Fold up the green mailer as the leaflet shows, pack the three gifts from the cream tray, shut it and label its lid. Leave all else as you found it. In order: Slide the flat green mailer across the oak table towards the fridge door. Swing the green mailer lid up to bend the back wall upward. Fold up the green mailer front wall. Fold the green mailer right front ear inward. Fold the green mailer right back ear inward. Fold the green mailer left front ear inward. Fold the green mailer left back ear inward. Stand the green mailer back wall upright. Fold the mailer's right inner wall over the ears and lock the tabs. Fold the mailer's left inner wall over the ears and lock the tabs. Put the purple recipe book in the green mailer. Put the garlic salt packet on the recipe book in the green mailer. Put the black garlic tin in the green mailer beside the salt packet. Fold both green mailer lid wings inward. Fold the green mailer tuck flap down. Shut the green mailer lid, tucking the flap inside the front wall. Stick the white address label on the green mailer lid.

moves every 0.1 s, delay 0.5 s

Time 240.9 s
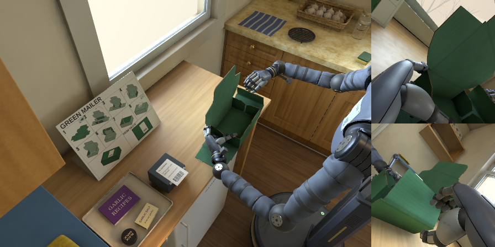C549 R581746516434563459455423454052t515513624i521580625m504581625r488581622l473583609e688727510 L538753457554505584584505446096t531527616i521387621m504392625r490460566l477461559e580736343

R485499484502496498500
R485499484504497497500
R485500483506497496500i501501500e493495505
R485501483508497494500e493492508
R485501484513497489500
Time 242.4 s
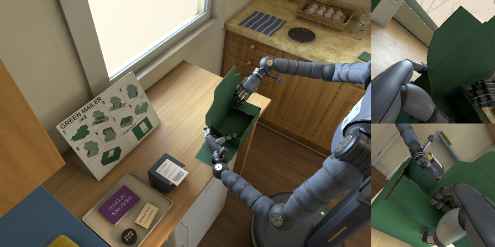C549 R568747497465592484445466424053t515513624i521581625m504581625r488581622l473583609e673716518 L538753457554505584584505446096t531527616i521388622m504392625r490460566l477461559e580736343

hold
hold
Ri500499499
hold
R497504500505500495500
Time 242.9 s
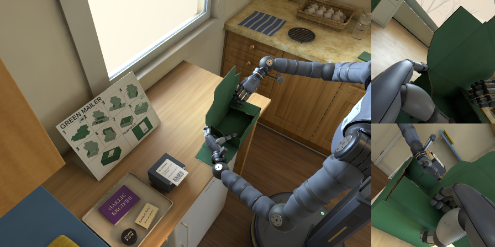C549 R568747497465592484445465424053t515513624i521581626m504581625r488581622l473583609e673717518 L538753457554505584584505446096t531527616i521388622m504392625r490460566l477461559e580736343

R495507498513500488500
R493509498520500484500
R493509500523499483500
R495507502518498486500
R497504503509499493500i501499500
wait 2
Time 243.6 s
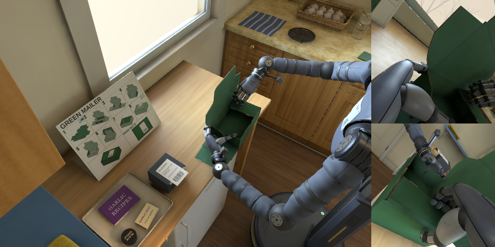C549 R567749496475597495443481420053t515513624i521581625m504581625r488581622l473583609e667712520 L538753457554505584584505446096t531527616i520388622m504392625r490460566l477461559e580736343

Ri500498501
Ri500497501
R497505500503500498500t500505500i500494500m500495500r500495500l500496500
R494511499510500493500i500495500
R492514500514499492500t500505500i500495500r500495500l500496500
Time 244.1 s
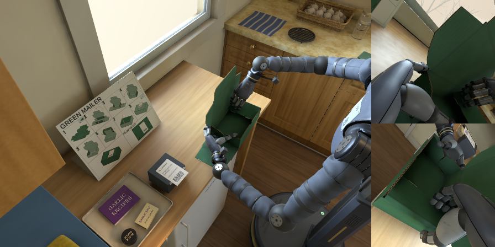C549 R567751497489598516443507418054t515513624i521582625m504581625r488581622l473583609e661708520 L538753457554505584584505446096t531527616i520388622m504392625r490460566l477461559e580736343

R494513503509499497500t500504500i500495500m500495500r500495500l500496500
R497512505501500502500t500499500i500500499r500495500l500496500
R499511506496500505500i500501500m500495501r500495500l500496500 Lt472503497i500488493
R499510507495500507500t500507499i500496500m500499500l500495500 Lt472502497i499488493
R499510507495500508500 Lt472502498i498489493
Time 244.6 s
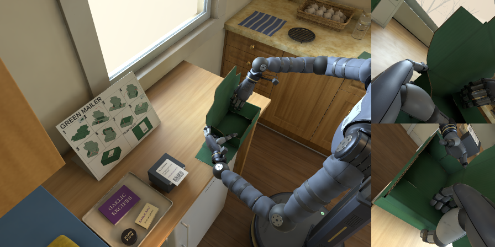C549 R567753497495597524444517419046t515516625i521579626m504577625r488577622l473580609e656707519 L538753457554505584584505446096t531527616i520388622m504392625r490460566l477461559e580736343

R499509506494499509500l500498500 Lt468501498i498491494
R500508506493499509500t500506499i500495499m500498499r500497500l500497500 Lt463500498
R500508507493500508500i500495499m500497499l500497500e515506501 Lt457500496i501497499
R500508507493500507500r500497500 Lt459500496i502503502
R500507506494500507500t500502500i499496500r500498500l500498500 Li502505503
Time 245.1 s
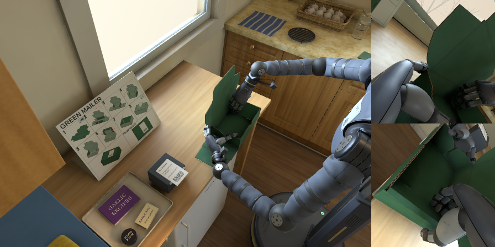C549 R566758499488596524443513419040t515519624i521576626m504574626r488571622l473574609e661710519 L538754457554505584584505446096t535528615i520380617m504392625r490460566l477461559e580736344

R500506505495501506500t500503500i499496500m500498500l500498500 Lt459499495i501504503
R500506504499501503500t500504499i500495499m500498500 Lt459498496
R498506503505500497500t500505499i500495499m500497500r500498499l500498500 Lt459497496
R498506501509500494500t500506499i500494499m500497500l500498500 Lt459496496
R497504501506500496500t501506499m500497500
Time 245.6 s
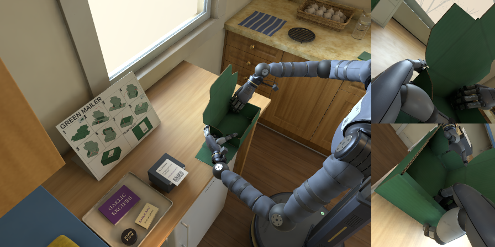C549 R566761501473596512443494418029t515527623i521571625m504571624r488568622l473570609e669714519 L538753457554505584584505446096t532527616i520377615m504392625r490460566l477461559e580736344

Rt501506499i500494499m500497500l500498500 Li499501501
Rt501506499i500494499m500496500l500498500 Lt458496495
Rt500507498i500493499l500497500 L498502502500500500500i500501500
Rt500508498i500493499m500496500r500499500 Lt460496495
Rt500510497i500493499m500496499l500497500 Lt468496496i501499500
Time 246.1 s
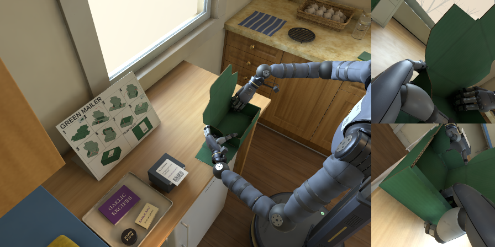C549 R567763502473595517443499418019t515533622i521566624m505568624r488566621l472567609e669714519 L538753457554505584584504446096t530527616i520380617m504392625r490460566l477461559e580736343

Rt501511496m500496499 Lt479496498i503496498
Rt501513496i499493498m500496499r500499500l500497500 Lt486498499i504494496
Rt501514495i499492498m500496499 L499509500t493499499i505494497
Rt501514495r500499500l500498500
Rt502515495i500492498m500496499r500498500l500498500 L500515498503500506500t491499499i500501501
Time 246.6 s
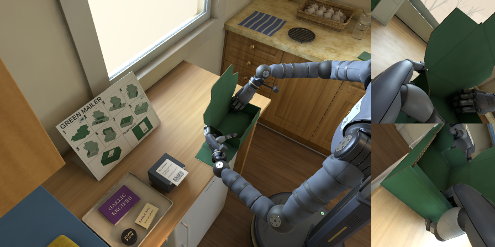C549 R567763502474595518443499418010t516536622i521561624m505563624r488566621l472563609e669714519 L538751457554504584584500446096t517528616i519383619m504392625r490460566l477461559e578734342

R498501499501500500500t502517494i500491497m500496499l501498499 L501522498504500508500t490500500i497504502
R498501499501500501500t502518493i500491497m500495499r500498500l501498499 L501521498503500508500t489501499i497504503
R498501499501500502500t502520492i500489496m500494498r500498500l501497499 L500517499t482503499
Rt502521491i499488496l500499500 Lt473504499i499501501
Rt503522490i499487495m500493497r500498500 Lt464503500
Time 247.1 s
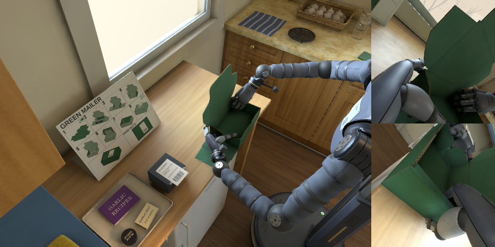C549 R567763503474595518443499418005t515539622i520558624m504560624r488564621l472561610e669714519 L538752457554505584584502446096t524529615i524375614m504392625r490460566l477461559e580735343

R498501500500500500500t503524489r500498499l500499500 L500512498t457501500
Rt503525488i500486494m500493497r500498499l501498499 Lt453500498
Rt503526488m500492497r500498499 Lt454499498i502503502
Rt503527487i499485494
Lt455499496i503503502
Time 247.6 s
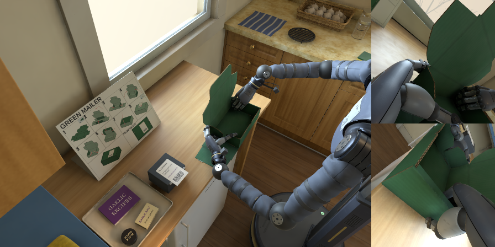C549 R567763503472594519443500418004t515539622i521557625m504559625r488562621l472560609e669714519 L538755457554506584584507446096t542526614i520380617m504392625r490460566l477461559e581737345

Rt504529485i498484493m501491496l500499500 Lt455499495i503504502
Li504504502
Rt504531484i500483493 Lt455498495
Lt454498494
Rt505532482i499482492m500490495 Lt455498494i501501501
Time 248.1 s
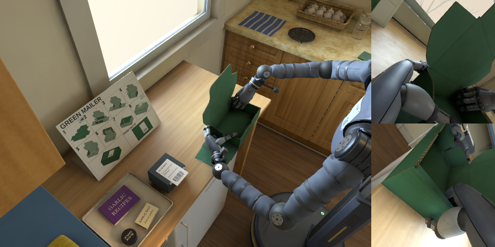C549 R567763503472594519443500418003t515539623i521557625m504559625r488560620l473560609e669714519 L538754457554505584584505446096t536524617i521381618m504392625r490460566l477461559e581736344

hold
Rt505534481i498481491m500489495r500498500l500498500
Rt506534480i502480491m501489495
Rt507535479i502479491
Rr501497499l500497499
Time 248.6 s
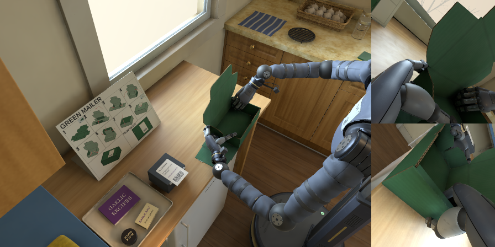C549 R567763503472594519443500418003t516539623i522557625m504559625r487560620l472560609e669714519 L538754457554505584584504446096t533525617i524384619m504392625r490460566l477461559e581736344

Rt506534481i500480491
R497502499504500504500t503527486i498484493m501491496r500498500
R497502499508499509500t502520491i498489495m500494497r500499500l500499500
R497502499511499512500t502515494i501492497m500495498r500500501
R498502498512500512500t501512496i499494498m500496499
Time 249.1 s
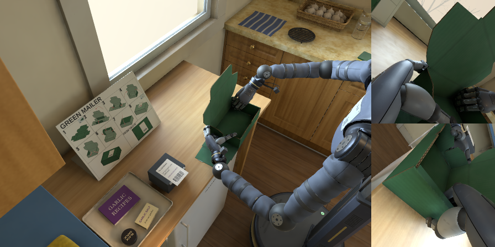C549 R567763503472594519443500418003t516540622i522557625m504558625r488560621l472560609e669714519 L538754457554505584584504446096t533525617i524383619m504392625r490460566l477461559e581736344

R498501498511500513500t500510497i500495499m500497499r500499500 L501517499
R499501499510500514500t500509497i500496499
R499501500508499514500t500508497m500498499l500499500
R499501500507499513500i500497499
R498501500505500509500t499507498m500499499
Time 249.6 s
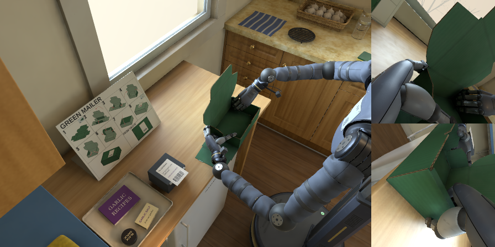C549 R567763502458585532444503417004t516538623i521557625m504558625r488560622l472559609e675716519 L538753457554505584584504446096t532525617i524383619m504392625r490460566l477461559e581736344

Ri499498499
hold
hold
R499504501500499502500t498512496i500497499r500499500l500499500
R499505501500499503500t500525488i500490496m501495498r500497499
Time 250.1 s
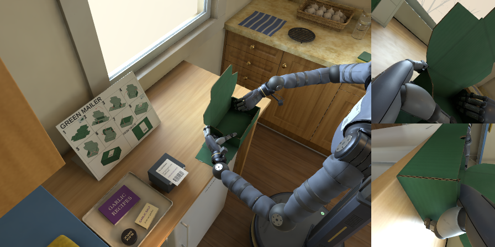C549 R566761502442570542443502418006t517536624i521557625m504558625r488559621l472557609e683720517 L538753457554505584584504446096t532524617i524383619m504392625r490460566l477461559e581736344

R499505501500499503500t503538478i499483492m501491496r500496498l501498499
R499506500t503540476i499482492r500496498
R499507500501499503500i499482492m500491496l501498499
R499509500
R499512500502498504500l500499500
R500515500
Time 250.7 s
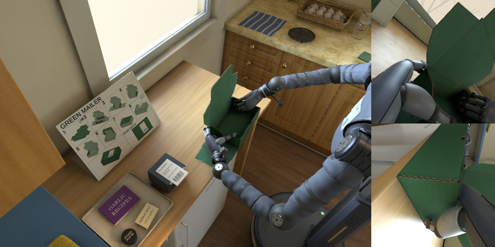C549 R566761502441569542443501418004t517537624i521556624m504557624r488558621l472557609e684720517 L538753457554505584584504446096t532524617i524383619m504392625r490460566l477461559e581736344

R500518500502498505500t504538477i498480490m501490495
R500522500503498505500
R500527500503498505500
R501532501503498505500
R501533501
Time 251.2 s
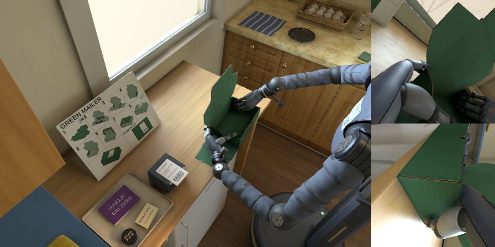C549 R566761502440568542442501418003t517537623i521555624m504556624r487557621l473557609e684720517 L538753457554505584584504446096t532524618i524383619m504392625r490460566l477461559e581736344

hold
hold
R501531501t503531486i498486494m500493497l500499500
R501530501t501511496i499495498m500498499r500499500
R501528501t500499500i500501500m500501500r500501500l500501500
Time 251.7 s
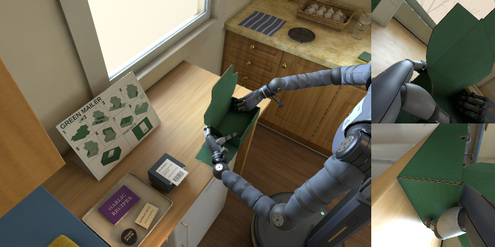C549 R566761502440568542442499419003t516536623i522554624m505555624r487557620l472557609e683721516 L538753456554505584584505446096t532522618i524382619m504392625r490460566l477461559e581736344

R501526502t500498500i501502500m500503500r500503500l500503500
R501523503t501499499i501504500m500504500r500505500l500505500
R501519505t502499499i501505500m500505500r500505500l500505500 L500517501502500505500
R501515505t501491500i500514501m500513501r500511501l500511500 L498512502498499500500
R500509505503499504500t501481500i500522502m500520502r500514501l500518501 L496506502493499494500
R500494505498499497500t500481500i499520501m500517501r500518501 L492502500492500492500t479507495i497499499
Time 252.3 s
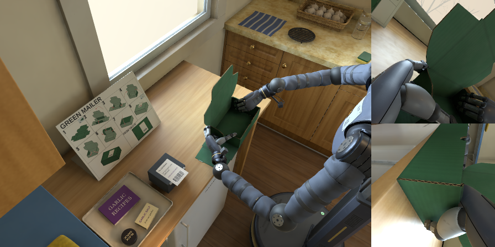C549 R566762501440569542442500418009t514531624i521554624m505556624r487557620l472557609e683721516 L538753456554505584584505446096t532522618i524383619m504392625r490460566l477461559e581736344

R500478504491499488500t500489500m500512500l501512500 L488501496494500493500t491505497i497498499
R499466501486502484500t499497500l500507499 L484500487497500495500
R500467497484506482500i500502500r500503500l500505499 L482498476499500496500t503500500e493487487
R502473491484510483500 L481496466499500497500t507500499e495485481
R502479489484515484500 L483494464499500498500t504501499e499488481
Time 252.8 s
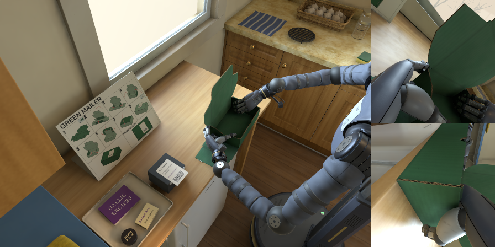C549 R567761501443572540443501418045t516515624i522576626m505576625r487574621l472576610e683719518 L537753456554507584584489447096t516528615i524384620m504392625r490460566l477461559e574731339

R502485489484518485500 L489496477499500498500t493500499e502495488
R502488489484519486500 L497500492t489500500
R499490486484519486500 L500501501t490499500
R495493480485517487500
R488501472491512492500
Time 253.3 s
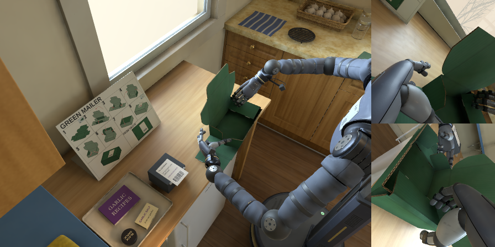C549 R568746498473594522431497427053t515512624i521581625m505581625r487581621l472583609e672710522 L528751444554507584583479448096t519531613i522382619m504392625r490460566l477461559e570723331

R483512469496505496500 L500501499t499500500
R487527477499501499500
R494539489
R501549498t500498501
R503557503
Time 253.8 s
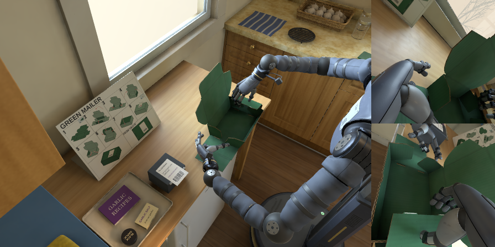C549 R567742488499600501412499452053t514512624i521581625m505581625r487581621l472583609e663711520 L527751442555507584583478448096t507530614i522382619m504392625r490460566l477461559e570723330

R496503504499500500500t502498503 L496503504
R494504505499500500500t503497504
Rt504495504
hold
hold
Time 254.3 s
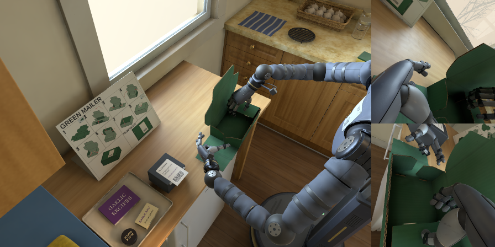C549 R562747480499600502411500454051t513515621i521581625m505581625r487581621l472583609e657714514 L529749440554507584583479448096t507529614i522382619m504392625r490460566l477461559e571723330

Rt498499500 L504498501501500501500
R502508502 L506502509503500505500
R500510503 L510505518506500509500
R501512503 L513505521506500510500
R502513503 L514503521505500508500
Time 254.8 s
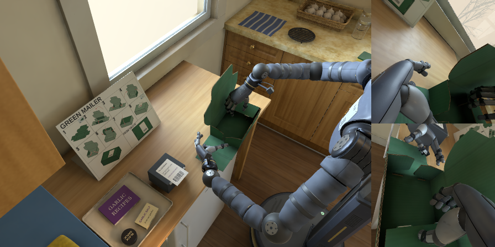C549 R560747481500600502411501454052t516513625i521581625m505581625r487581621l472583609e656713515 L527751441555507584583478448096t507529614i522382619m504392625r490460566l477461559e570723330

Rt500498500 L512502519503499505500
L511502518
R501513503t500497500 L509502518500500501500
L509501518500500499500
L506498515496500494500t500502498
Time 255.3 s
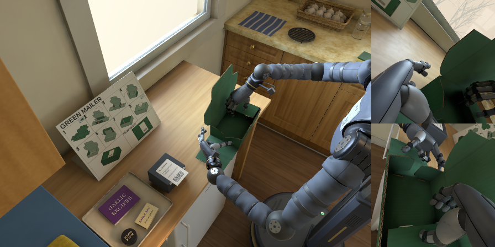C549 R561747481499600501411500454052t515513625i521581625m505581625r487581621l472583609e656713515 L533751449554507584584494447096t507529614i522382619m504392625r490460566l477461559e576731336

L503494510492500488500e474477492
L498493503491500486500t501502499
L496495498492500488500t502500501
L497498498495500493500t500500501i501501500
Lt499500500
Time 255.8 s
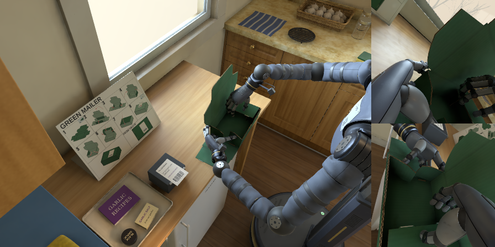C549 R561747481499600502411500454053t515512624i521581625m505581625r487581621l472583609e656713514 L538751458553507584584492447096t507530614i522382619m504392625r490460566l477461559e576732340

Rt500499500
L499501501i500499500
Lm500502501
Rt500499501
L500502502501500501500m500503501
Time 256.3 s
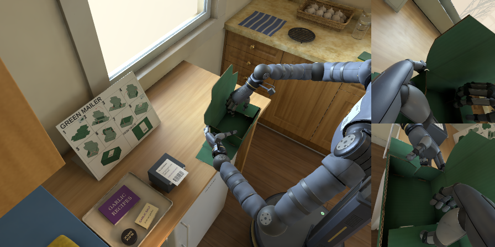C549 R560747481499600502411500454053t515512624i521581625m505581625r487581621l472583609e656713514 L538749457554507584582473449096t508526616i523384619m504391625r490460566l477461559e566722336

L501504502502500504500
L503505501504500506500m499503500
L503505501504500507500
L503505501504500507500
L502506501505500507500m499504500
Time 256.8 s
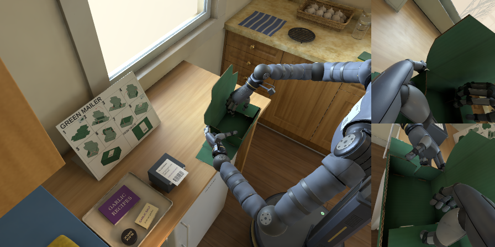C549 R561747481500600502411500454053t515512624i521581625m505581625r487581621l472583609e656713514 L538749457554507584582474449096t507529614i523383619m504392625r490460566l477461559e567722336

L502507501505501508500i500502501m500505500
L502509501505501508500t494502498i500501500
L502509500505500508500t489502497m502505501
Rt501500500 L502510500504500508500t484502496i501502501
L502510500503500507500t478502495i502502501m503503502
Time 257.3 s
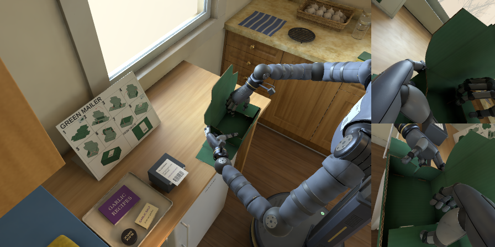C549 R560747481500600502411500454053t515512624i521581625m505581625r487581621l472583609e656713514 L539750457553507584584488448096t512530615i522382618m503392625r490460566l477461559e575730338

Lt473501495i502505503m504503503
Rt501499501
hold
L502509501502501505500t475498499i500499500m496498497
Lt473496499m493495495
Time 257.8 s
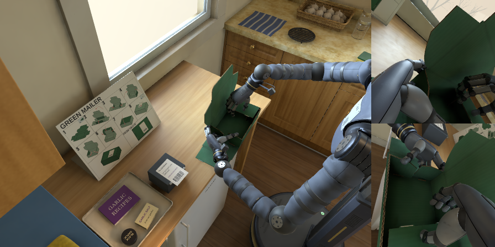C549 R561747481499600502411500454052t515513624i521581625m505581625r487581621l472583609e656713514 L539752457553506585585500447096t525530614i522383619m504393625r490460566l477461559e580735341

Lt470495498i500499499m491493494
Lt467494497i502501500m497498498
R501509503t501494500i500504500m499504500r500504500l500504500 L502509501t465494496i503500500m502502502
R501503503t501493500 Lt465495495i505499499m505504503
R500493503t501492500
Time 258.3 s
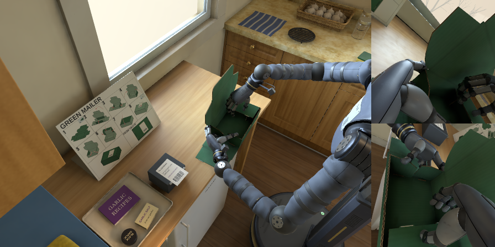C549 R561747481499600502411500454052t515513625i521581625m505581625r487581621l472583609e656713514 L539751457552506585585500447096t525529616i521382618m503392625r490460566l477461559e580735341

R500480503t502492500
R503469507498498503500t500498500 Lt489505496i499500500m501501501
R509464514497495506500t500502500 Lt495505497i498497498
R517469527495491511500t499503500 Lt494504497i497494496
R528480541493487516500 Lt493503498i497493495
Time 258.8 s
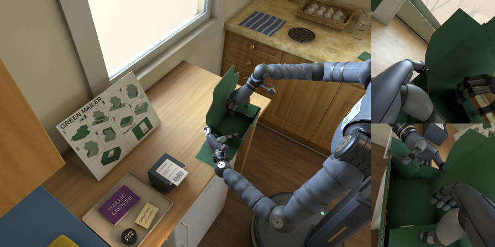C549 R561746481500600501411500454061t515508625i521584625m504584625r487585621l472587609e656713515 L539751457552506585585499447096t519525617i523382619m503391624r490460566l477461559e580735341

R535490551491484520500 Lt494501498i498493495
R537492553491483521500 Lt491501499i501493495
R528494542493487517500
R513498520496493509500
hold
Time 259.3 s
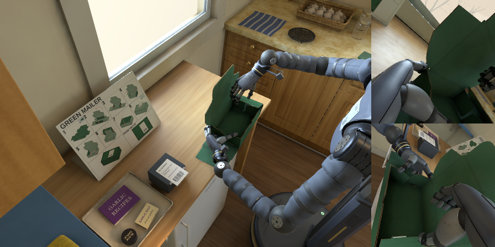C549 R568731491485599493419483444061t515508625i521585625m504585625r487585621l472587609e668709522 L539753457553507585585501447096t528527616i521380618m504392625r490460566l477461559e581735342

Lt484504499i501500500
R499501500 Lt480502499
Lt476501498
R503508505496501504500t500501500i500499500r500496500l500496500 Lt476499498i501500500
R507520513489501512500t500511499i500494500m500497500 Lt476499498
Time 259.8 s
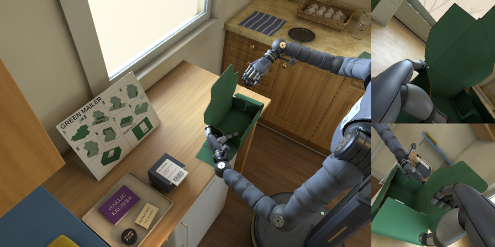C549 R578727507464591479437460433061t515508625i521585625m504585625r487585621l472587609e684711523 L539753457553507585585503447096t529527616i521377615m504392625r490460566l477461559e582736342

R509530519483502519500t500503500i500496500 Lt476500497
R508533520481502521500t500510499i500494500m500496500 Lt476501496
R503533513482502520500t500498500i500501500m500498500 Lm500501499
R494532501484501517500i500501500 Lm500501500
R487530491486500514500
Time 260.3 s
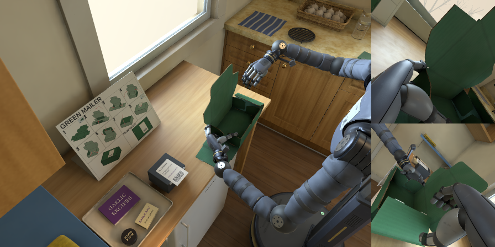C549 R580731509457586473440451437058t515510625i521583625m504584625r487583621l472584609e687715521 L539752457553506585585502447096t525526617i521379617m504392625r490460566l477461559e581735342

R484526487488499512500
R487519490491499508500
R493509495
hold
R499501500
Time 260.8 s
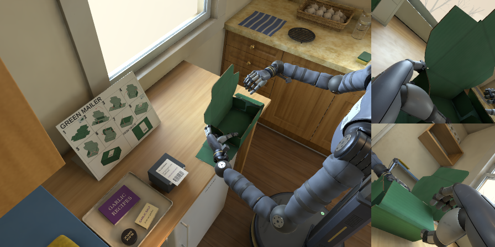C549 R579746512432554451462417460052t515513624i521581625m504581625r487581621l472583609e682731505 L539752457552506585585501447096t523527616i521379617m504392625r490460566l477461559e581735342

R499501500500500500500
hold
hold
hold
hold
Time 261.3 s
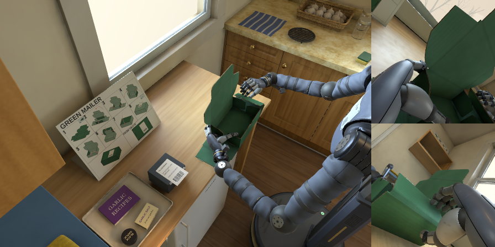C549 R576751509429545446469411466053t515513624i521581625m504581625r487581621l472583609e676733501 L539752457552506585585501447096t524527616i522379617m504392625r490460566l477461559e581735342

R500500500
R500499500
hold
R499500500
hold
R498500499501500499500
R495498493508500493500
R491496487515499486500e516491515
